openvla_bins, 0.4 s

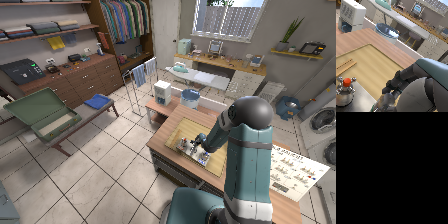R 219 231 848, -23 60 76, 41 -65 64, 20, tips 15 29 124, 25 62 126, 6 64 125. Base. Camera 941, 0 -70 -72

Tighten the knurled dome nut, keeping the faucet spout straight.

129 129 127 130 129 136 67 124 105 135 131 144 133 128 141 131 128 128 128
